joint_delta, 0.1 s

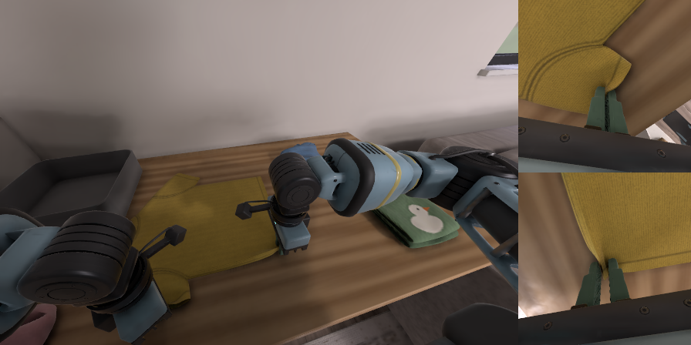R joints 121 38 -86 122 86 -93 -6, 434 -134 774, 1 0 -100, 100 -2 1, 12. L joints 123 39 -89 132 88 -91 34, 379 127 774, 0 0 -100, -86 -50 0, 3. Torso joints 254. Base. Head -16 38. Camera 241 -23 1166, 76 -21 -62, -27 -96 0

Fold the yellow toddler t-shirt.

R497499499489500502490495 L497500497498496501498498 B500500500
